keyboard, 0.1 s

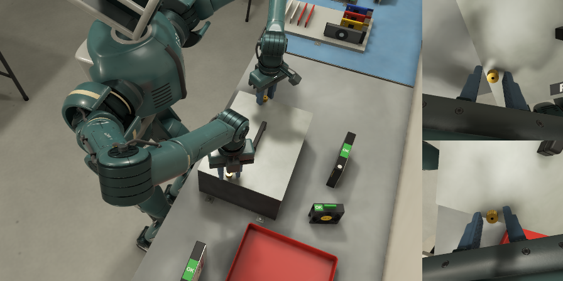R 42 869 516, 0 100 0, 99 0 14, 34. L 160 869 788, 0 100 0, -81 0 -59, 34. Base. Camera 1017, -1 81 58, 100 1 0

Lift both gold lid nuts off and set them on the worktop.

R> e2 x34 L> e2 x34
